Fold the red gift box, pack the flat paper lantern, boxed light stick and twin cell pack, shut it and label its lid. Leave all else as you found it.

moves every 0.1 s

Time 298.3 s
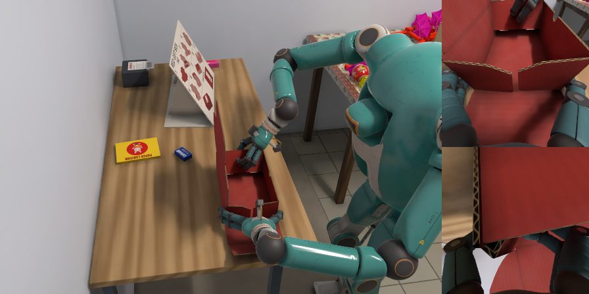C538 R514713507437575480511483402031t500474629i512526630m488518629e560666592 L521716455486543589599510511126t500587638i512412637m488416640e603698399

R502505503499502501500t500505499i500495499m500497500
R501506504499501502500t500505499m500496499
R501507505499501502500t500505499i500497499
R501507503501500501500i500497499m500495498
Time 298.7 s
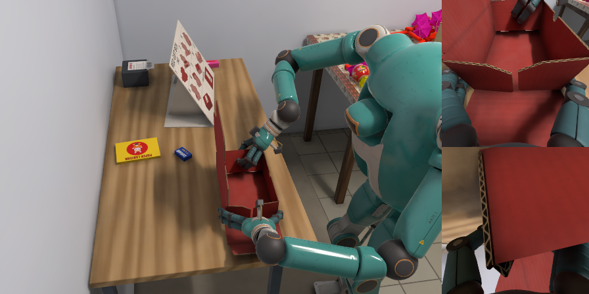C538 R515714508434572480509481402024t500478628i512521629m488516630e562668594 L521716455486543589599510511126t500587638i512412637m488416640e603698399

R500506502503500501500t500503499i500497499m500495498
R500506501504500500500m500495499
R500506501504500500500t500503500i500498500m500495499
R499505501505500500500t500503500i500498500
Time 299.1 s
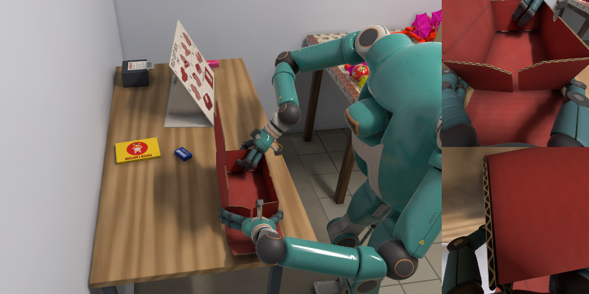C538 R515716508433573483509486401019t500480628i512518629m488513629e561669592 L521716455486543589599510511126t500587638i512412637m488416640e603698399

R499505501505500500500t500504500i500498500m500496499
R499505500504500500500i500498500m500496499
R500505500503500500500
Rm500497500
